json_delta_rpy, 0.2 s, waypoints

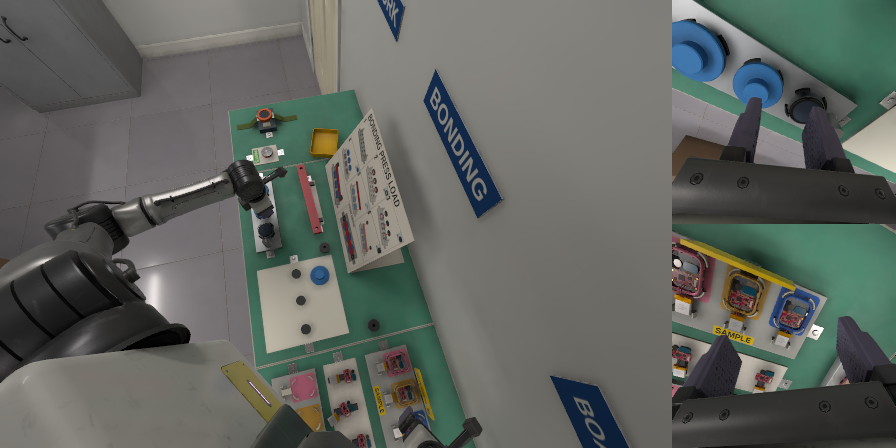R 160 -264 117, 18 -6 -98, -7 -100 5, 94. L 317 438 94, 1 1 -100, -25 -97 -1, 42. Base. Head 41 69. Camera 202 37 845, 27 24 -93, 65 -76 0

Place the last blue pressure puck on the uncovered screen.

{"right": {"position": {"x": -0.2, "y": -0.1, "z": 0.1}}, "left": {"position": {"x": -7.6, "y": -62.2, "z": -4.2}, "rotation": {"roll": -0.2, "pitch": 0.2, "yaw": -16.9}}}
